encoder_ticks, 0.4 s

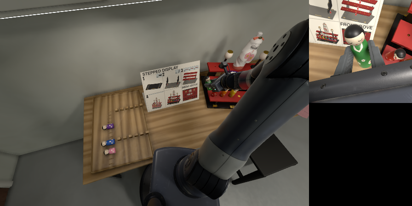R joints 26 32 102 62 37 59, 538 -107 271, 58 30 -76, 66 -72 22, 31. Torso joints 573. Base. Head 6 57. Camera 10 160 825, 54 6 -84, 10 -99 0
2349,2409,3205,2749,2465,2714,31,573,0,0,2048,2116,2697

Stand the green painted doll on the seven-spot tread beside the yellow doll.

2474,2477,3138,2937,2504,2606,0,573,0,0,2048,2116,2697
